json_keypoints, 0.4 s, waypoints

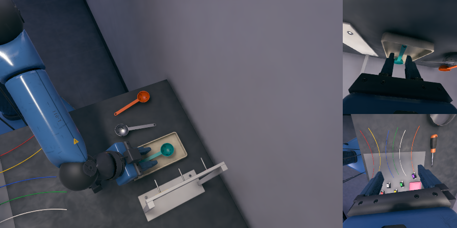R 483 71 246, 9 16 -98, 96 25 13, 94. L 469 480 27, -9 73 -68, -99 -13 -1, 32. Base. Camera 619 393 682, -36 27 -89, 34 93 15
{"right": {"points": [472.4, 51.4, 363.9, 428.5, 56.3, 238.6, 537.8, 85.3, 253.3]}, "left": {"points": [479.0, 392.2, 108.2, 443.1, 476.5, 26.6, 494.4, 483.2, 27.3]}, "base": [0.0, 0.0, 0.000]}

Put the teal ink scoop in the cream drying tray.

{"right": {"points": [472.2, 51.3, 364.1, 428.4, 56.2, 238.8, 537.6, 85.2, 253.5]}, "left": {"points": [479.2, 392.8, 116.9, 443.1, 476.5, 34.7, 494.4, 483.2, 35.3]}, "base": [0.3, 0.1, 0.000]}
